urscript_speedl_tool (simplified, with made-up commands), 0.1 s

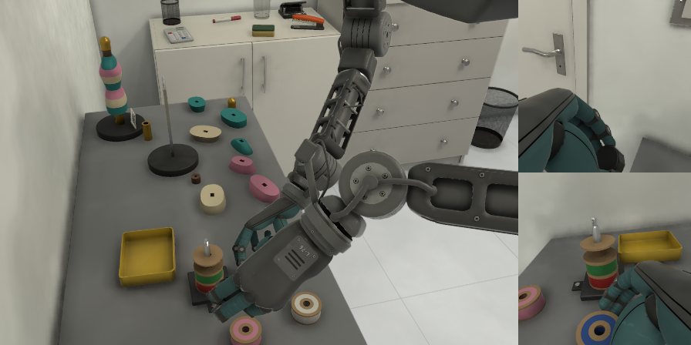R 12 677 635, -1 76 -65, -100 0 1, 59, tips 15 10 125, 24 84 125, 6 83 125, -10 42 57. L -36 464 397, -50 81 32, 54 1 84, 24, tips 16 -26 124, 24 -65 125, 7 -66 125, -11 -43 56. Base. Camera 702, 0 58 81, 100 0 0

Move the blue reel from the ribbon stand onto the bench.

right: speedl(in_tool([0.000, 0.000, 0.000, 0.00, 0.00, 0.00]), a=5)
right: rq_move(72)
right: set_thumb([0.000, 0.000, 0.000])
right: set_index([0.000, 0.000, 0.000])
right: set_middle([0.000, 0.000, 0.000])
right: set_ring([0.000, -0.005, 0.017])
left: speedl(in_tool([0.000, 0.000, 0.000, 0.00, 0.00, 0.00]), a=5)
left: rq_move(230)
left: set_thumb([0.000, 0.000, 0.000])
left: set_index([0.000, 0.000, 0.000])
left: set_middle([0.000, 0.000, 0.000])
left: set_ring([0.000, 0.000, 0.000])
set_base([0.000, 0.000, 0.00])
